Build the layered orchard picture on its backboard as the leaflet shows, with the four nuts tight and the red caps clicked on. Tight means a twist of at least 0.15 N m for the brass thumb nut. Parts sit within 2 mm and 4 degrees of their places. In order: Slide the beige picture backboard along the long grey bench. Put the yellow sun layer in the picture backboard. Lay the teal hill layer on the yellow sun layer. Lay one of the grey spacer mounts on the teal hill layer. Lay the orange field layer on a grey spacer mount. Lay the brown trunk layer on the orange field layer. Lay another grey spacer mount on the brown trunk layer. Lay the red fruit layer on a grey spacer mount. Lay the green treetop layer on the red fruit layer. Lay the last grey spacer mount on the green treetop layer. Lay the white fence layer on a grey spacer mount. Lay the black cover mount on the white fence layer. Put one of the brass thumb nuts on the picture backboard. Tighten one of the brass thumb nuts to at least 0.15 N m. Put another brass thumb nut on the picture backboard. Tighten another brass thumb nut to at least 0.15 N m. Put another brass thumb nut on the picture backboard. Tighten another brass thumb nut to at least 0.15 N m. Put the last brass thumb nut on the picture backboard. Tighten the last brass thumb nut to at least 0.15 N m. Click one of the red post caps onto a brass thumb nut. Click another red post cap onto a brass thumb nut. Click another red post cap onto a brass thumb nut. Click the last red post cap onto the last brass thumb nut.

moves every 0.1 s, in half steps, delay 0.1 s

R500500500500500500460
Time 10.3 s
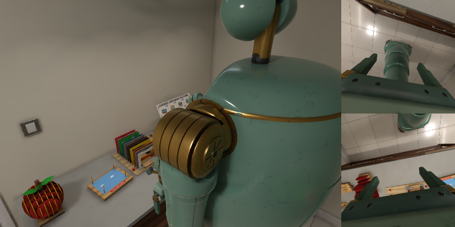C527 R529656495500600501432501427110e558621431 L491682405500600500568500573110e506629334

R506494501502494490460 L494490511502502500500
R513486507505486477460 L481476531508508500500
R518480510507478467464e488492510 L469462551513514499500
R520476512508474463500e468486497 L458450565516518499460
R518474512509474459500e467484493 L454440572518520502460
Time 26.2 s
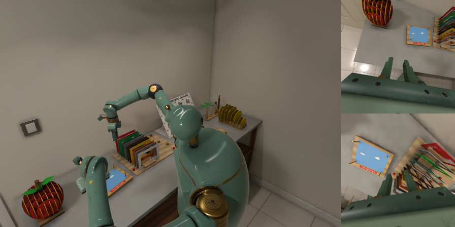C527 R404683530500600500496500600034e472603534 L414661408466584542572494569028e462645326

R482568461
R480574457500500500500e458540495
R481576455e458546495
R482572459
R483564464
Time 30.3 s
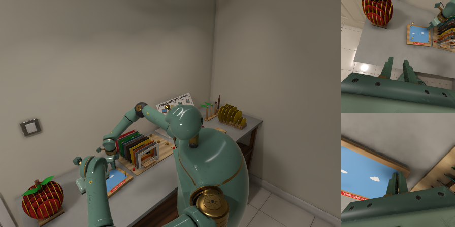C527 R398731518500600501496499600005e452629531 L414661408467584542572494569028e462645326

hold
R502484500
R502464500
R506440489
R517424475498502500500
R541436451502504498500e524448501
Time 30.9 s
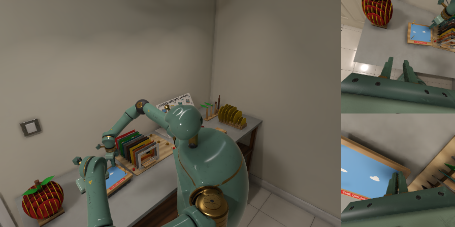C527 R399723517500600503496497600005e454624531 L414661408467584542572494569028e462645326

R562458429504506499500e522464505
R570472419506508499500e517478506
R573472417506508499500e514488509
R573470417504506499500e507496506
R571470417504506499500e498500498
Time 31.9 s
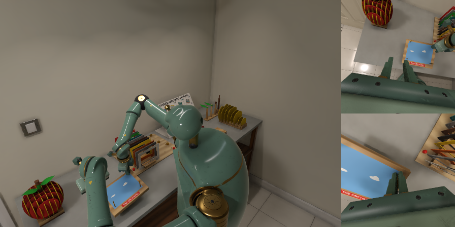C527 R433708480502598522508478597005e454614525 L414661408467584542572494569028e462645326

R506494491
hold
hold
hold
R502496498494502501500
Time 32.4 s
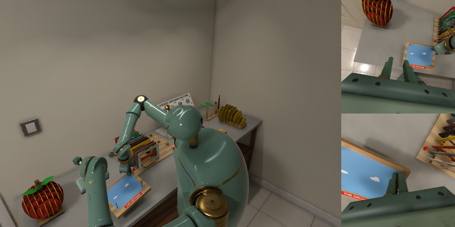C527 R434707478502598522508478597005e453615524 L414661408467584542572494569028e462645326

R504498501491502502500
R504504503489500502500
R504508503487500501500
R504512501487500501500
R504516501487500503500
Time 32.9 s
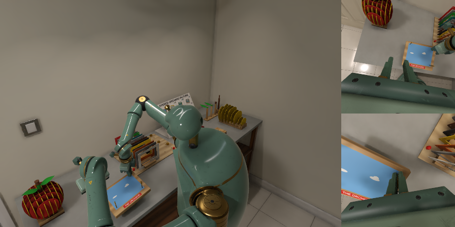C527 R434710479502599515509485598005e455618529 L414661408467584542572494569028e462645326

R504516501487500503500
R504516501487500501500
R502518500487500501500
R502518500487500503500
R504516501487500503500
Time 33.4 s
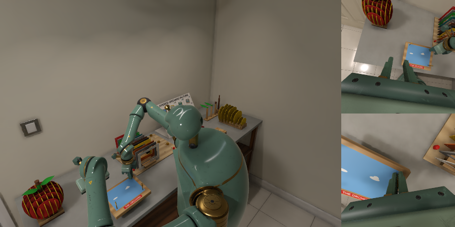C527 R435716480500600508509492599005e456622533 L414661408467584542572494569028e462645326

R504514501487502501500
R502514498487500501500
R502514498489500502500
R502508498
R500502498494500501500
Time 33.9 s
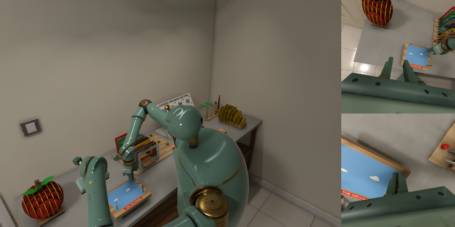C527 R435721480499600501510499600005e458627536 L414661408467584542572494569028e462645326

R501498496
hold
R502496498
hold
R500496498494500501500
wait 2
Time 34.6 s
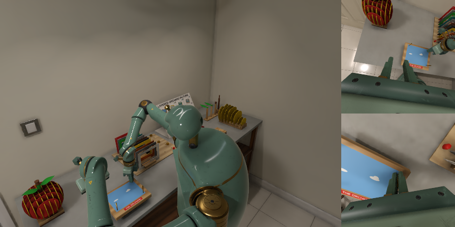C527 R435722480499600500510500600005e458628537 L414661408467584542572494569028e462645326

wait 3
R502494498
hold
hold
R503508496496498501500
R503520495496496501500
R503522496496496501500
R500518498
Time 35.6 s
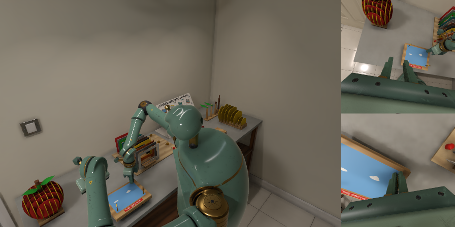C527 R436725479499600500508500600005e456630536 L414661408467584542572494569028e462645326

R502508498
hold
hold
hold
R500498498
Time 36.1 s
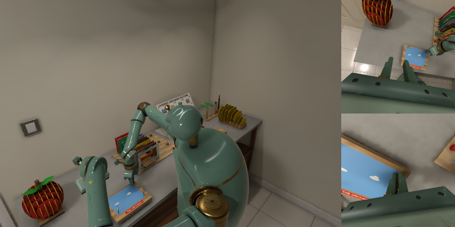C527 R436728479499600499507501600005e455631535 L414661408467584542572494569028e462645326

R500502498
R502504498
R502506498
R500506498
R500504498
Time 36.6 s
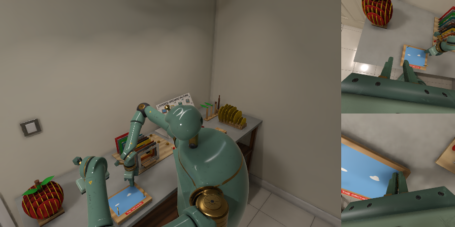C527 R436730479499600500507501600005e454632534 L414661408467584542572494569028e462645326

R502504498
R502506498
R502494500
R502494500
hold
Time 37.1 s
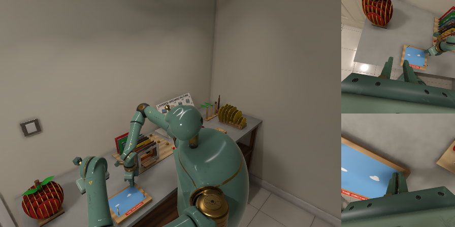C527 R435731479499600500507501600005e454632534 L414661408467584542572494569028e462645326

hold
hold
hold
R500500498500498500526
hold
hold
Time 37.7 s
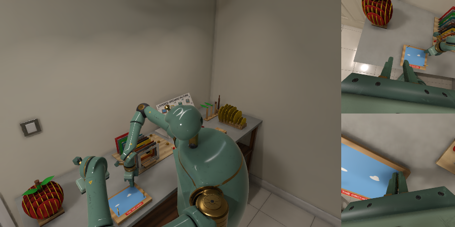C527 R435731479499600501506499600022e454632533 L414661408467584542572494569028e462645326

hold
hold
R502500498
L503500505
L509504524
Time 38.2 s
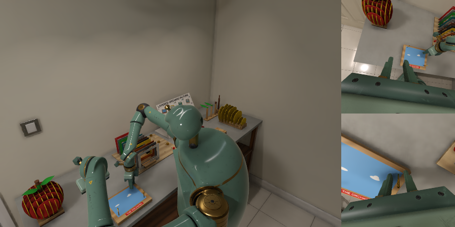C527 R436731479499600500507501600031e454632534 L414661408467584542572494569028e462645326

R500492500 L517508546
R500470502 L522510568
R502444502 L529514586
R502422502 L532516592
R502412509504498501485 L532516591
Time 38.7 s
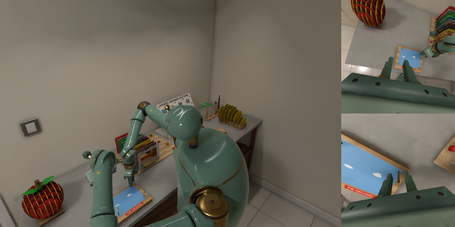C527 R435725479499600499506501600031e456628536 L418664423467584542572494569028e457644335

R503416533512488502500 L532514591
R504426558520480504500 L532516592e482502578
R505436575523476505500 L532516592
R505446583524474503500 L530516590
R506454589523474499500e559482531 L529514588
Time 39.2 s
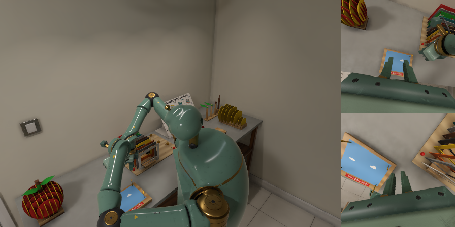C527 R436702493494599513491487599016e473614543 L427669451467584542572494569028e451643360

R507460593519476496500e564492534 L526514579
R509466594514476493500e568500535 L521510557
R509470594510474490500 L513506535
R509474594504472489500 L505500515
R509480592497470487500 L503498505
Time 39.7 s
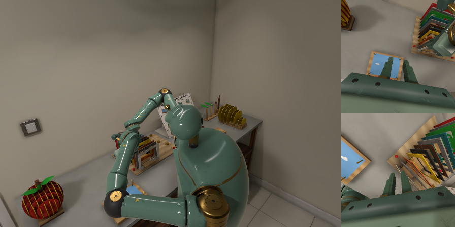C527 R438693515494597522470477592016e488615552 L433672467467584542572494569028e451642373

R511486592490466488500
R509494592486464489500
R511506586481464492500 L500500500
R509516575481464494500
R507516557484474497500
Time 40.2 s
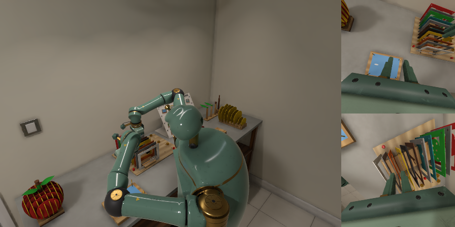C527 R440691539499600508440492579016e507617557 L433672467467584542572494569028e451642373

R503510533490484498500
R501504515
R501502506500496500500
hold
hold
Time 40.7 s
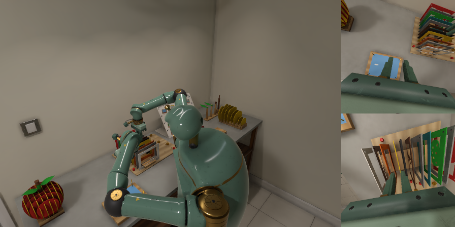C527 R441694548500600499428500569016e510618558 L433672467467584542572494569028e451642373

hold
R504516503499502496497
R505532507495502493500
R502540509495500495500
R501538506496500497500
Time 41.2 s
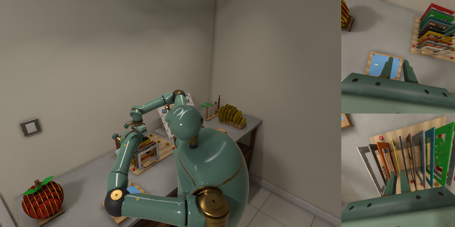C527 R441698549503600497429504570013e508620558 L433672467467584542572494569028e451642373

R502534502
R502528498
R502516498
R502506500500500500488
R500500500
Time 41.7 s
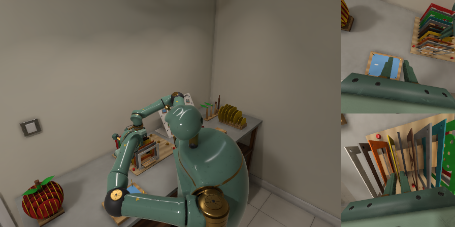C527 R441706550504600496429506570010e506624559 L433672467467584542572494569028e451642373

R498500502
hold
hold
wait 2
R500478500 L504498501
R498454502 L506498501
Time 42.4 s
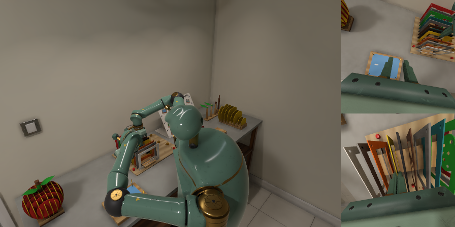C527 R441706550504600496429506570000e506624559 L433672467467584542572494569028e451642373

R498432502 L506498501
R498418502 L504500501
R497402504
R497394504
R495390503 L502498498
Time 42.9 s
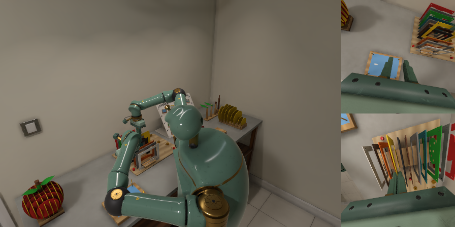C527 R440684551504600496429505570000e509613555 L433673468467584542572494569028e451642374

R496396497496500497500
R496428469488500487500
R497464438482502478500
R498492424477502473500
R501508418473502472500
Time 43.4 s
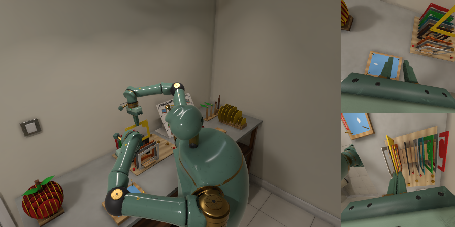C527 R439664542515598487431520569000e501605550 L434672468467584542572494569028e451642374

R501514416473504472500
R501514418473504472500
R499514418473504472500
R499512418473504472500
R499512418473504472500
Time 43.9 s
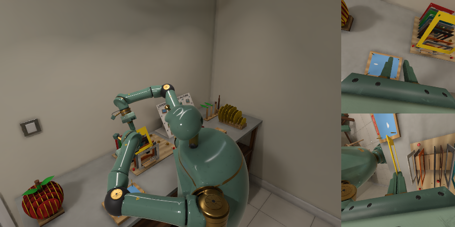C527 R439668519540584464443554562000e486608547 L434672468467584542572494569028e451642374

R499512418473504474500
R499510418473504474500
R498510422473504472500
R499508436478504477500
R500506453485504485500
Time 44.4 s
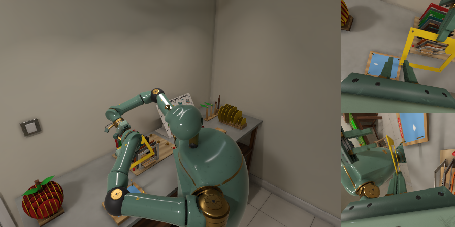C527 R438670499557563447460578548000e474612543 L434672468467584542572494569028e451642374

R501502474489502492500
hold
R500500498
R500500498500502500500
hold
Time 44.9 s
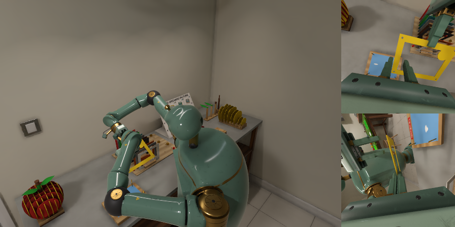C527 R438671493561554441467584542000e469614541 L434672468467584542572494569028e451642374

R502500500
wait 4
L502498500
R502500502
hold
hold
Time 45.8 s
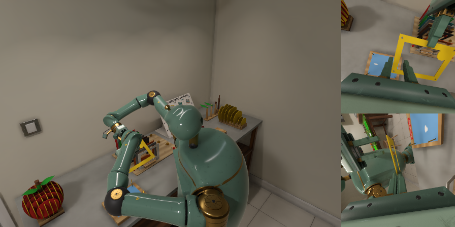C527 R438671493560554441467584543000e470615541 L434672468467584542572494569028e451642374

hold
L495510503
L490522510
L489526512
L492524511500502500500
L494520509
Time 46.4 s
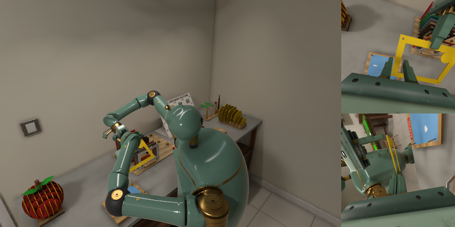C527 R438671493560554441467584543000e470615541 L432677470467584542573494568028e452646376

L494514507
L497508504
hold
hold
L502498500500500500472
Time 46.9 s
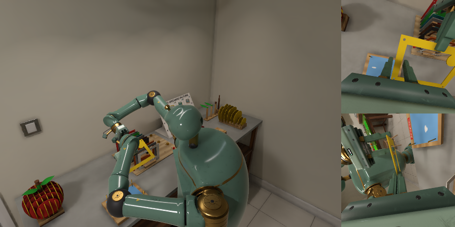C527 R438671493560554441467584543000e470614541 L430680471467584543573494568028e452647376

hold
hold
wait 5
R500498498500500500518
hold
hold
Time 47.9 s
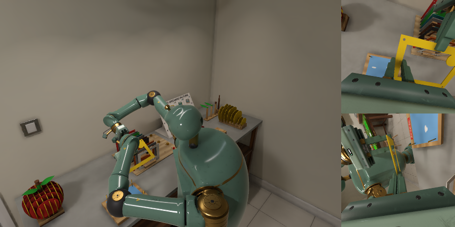C527 R438671493560554441467584543000e470614541 L430680471467584543573494568017e452647377

hold
R499498504
R487486516
R473474533502500502500 L499502496
R468480557508498510500 L492516480493500494500
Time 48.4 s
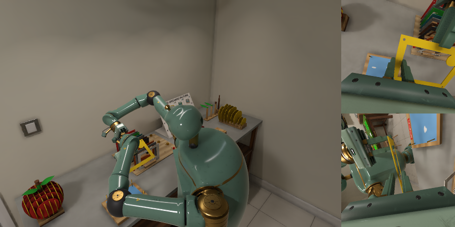C527 R434668497560554441467584543019e469614540 L430680471467584543573494568017e452647376

R472496574517498516500 L483532462484500488500
R483510582522498521500 L478546448477498483500
R491520582523498525500 L474554439474498480500
R493524580525496528500 L473556435472500478500
R493524580527496528500 L473556433472500478500
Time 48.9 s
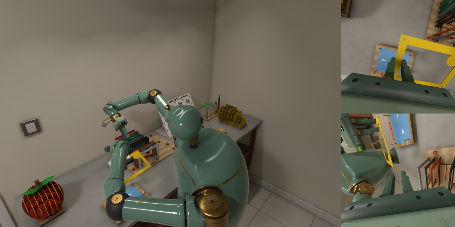C527 R429671518547575454450566556019e473612543 L424693457482595523572497569017e451649374

R493524582527496528500 L473556433472500478500
R493522582527498528500 L472556437472500480500
R493522582527498526500 L478566448477500485500
R493522582527496526500 L485572462484500488500
R491522582527496528500 L492558478491500494500
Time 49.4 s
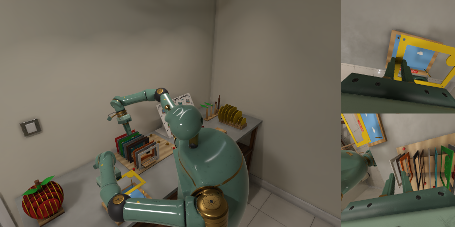C527 R427676538529592473437539567019e481613548 L418709442498600503572499570017e452653376

R493522584525498528500 L497538493
R493520584525498528500e543524527 L502518500
R491522580527498526500e541530527 L502506500
R493538572524498523500e536534524
R494556558520498521500
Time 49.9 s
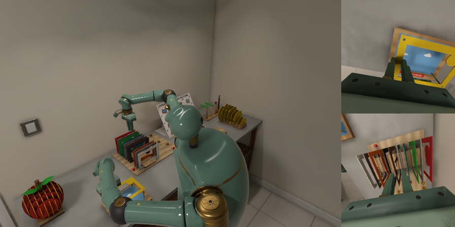C527 R424684563503600498429504571019e494620556 L417716441500600500572500570017e453658377

R495552534
R498538510505498505500
R500522502
hold
hold
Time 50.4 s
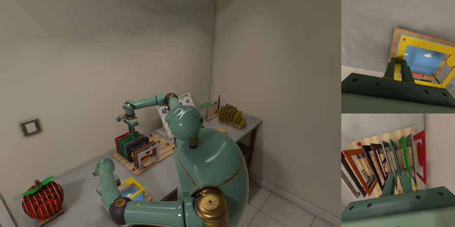C527 R424693567497600503428496570019e496625558 L417716441500600500572500570017e452658377

R502500498
hold
hold
hold
R500516498500502500494 L500504500
R500534498 L500508500
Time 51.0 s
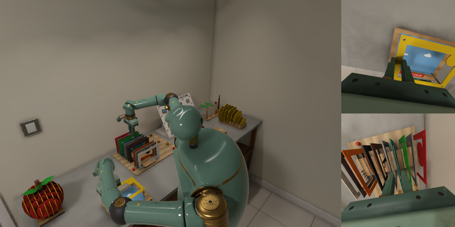C527 R424694567497600503428495570019e496625558 L417716441500600500572500570017e452658377

R500542500498502498500 L500510500
R500538502 L502508500
R502534500 L502508500
R502528500 L502508498
R500516500 L500506498
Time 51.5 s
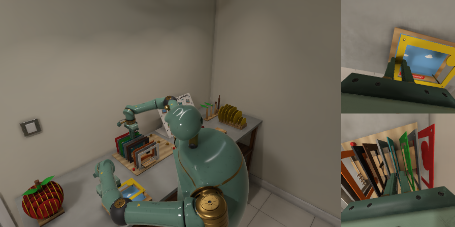C527 R424704567498600502429497571013e495631559 L417719441500600500572500570017e453660378

R500504500 L500506498
R500500500
L502500500
hold
R502498498500500500488
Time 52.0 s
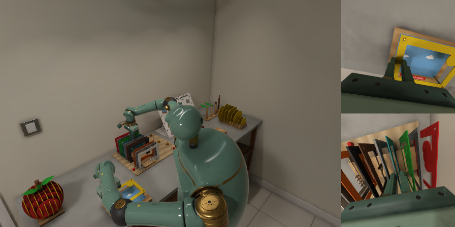C527 R423706567498600503429497571013e494633560 L417720441500600500572500570017e453661378

hold
hold
hold
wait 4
R502478498 L500514500
R502456498 L500530500
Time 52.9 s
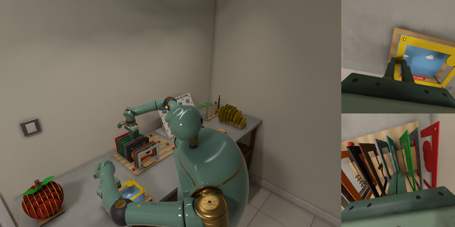C527 R424706567498600502429497571000e494632560 L417721441500600500572500570017e453661378

R503434496 L502536498
R503420496 L502534498500500502500
R503406496 L500530500
R503396496 L502528500500500502511
R503392495e506450481 L502516498
